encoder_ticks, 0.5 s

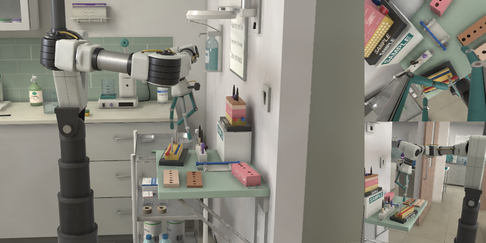R joints 84 22 -87 108 -112 86 61, 472 64 139, 28 9 -96, -87 -40 -29, 171, tips 0 53 154, 96 56 194, -96 55 194. Torso joints 474. Base. Camera 518 -1808 611, -5 97 -23, 100 5 0
2999,2301,1061,3271,778,3025,2741,171,0,53,154,96,56,194,-96,55,194,474,0,0,2048

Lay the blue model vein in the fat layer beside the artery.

2946,2382,1077,3101,946,2875,1987,171,0,53,154,96,56,194,-96,55,194,474,0,0,2048
